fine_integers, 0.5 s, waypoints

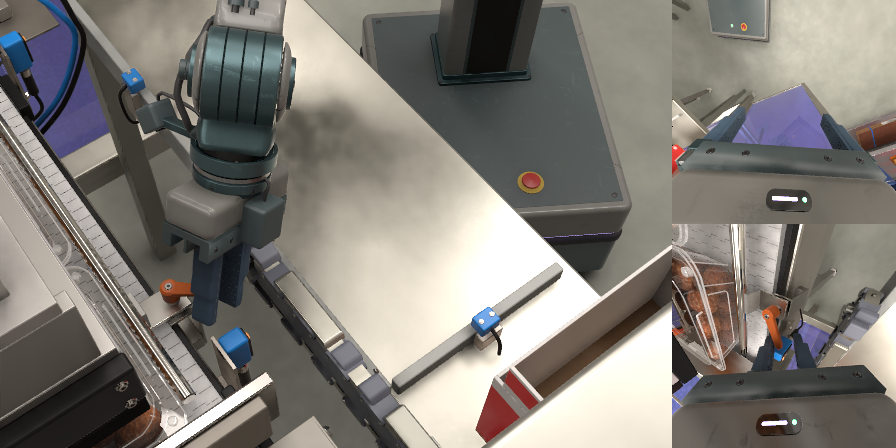R 725 -445 925, 46 -19 -86, -68 55 -49, 27. L 450 379 1186, 0 0 -100, 0 100 0, 110. Camera 1102 -364 1651, -52 3 -85, 7 100 -1
72514,-44514,92451,-12322,24521,-5596,2716,44986,37894,118579,-6,-31404,30,11000

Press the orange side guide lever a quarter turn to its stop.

69878,-44660,92237,-13920,23896,-5894,2683,45110,37895,118553,-26,-31418,26,11000
